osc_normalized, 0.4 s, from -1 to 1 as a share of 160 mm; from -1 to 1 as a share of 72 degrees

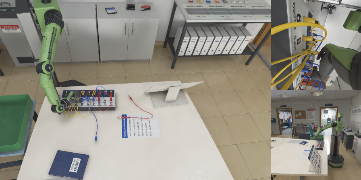R 131 -529 112, 91 0 -40, 7 98 16, 14, tips 17 27 107, 17 69 108, 6 43 75, -10 40 66. Base. Camera 101 -1501 1358, 29 57 -77, 93 -36 8

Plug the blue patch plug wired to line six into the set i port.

[-0.122, 0.013, 0.360, 0.067, -0.049, 0.134, 0.73, 0.000, 0.000, 0.000, 0.000, -0.016, -0.001, 0.000, 0.000, 0.000, 0.000, 0.000, 0.000, 0.000, 0.000, 0.000]
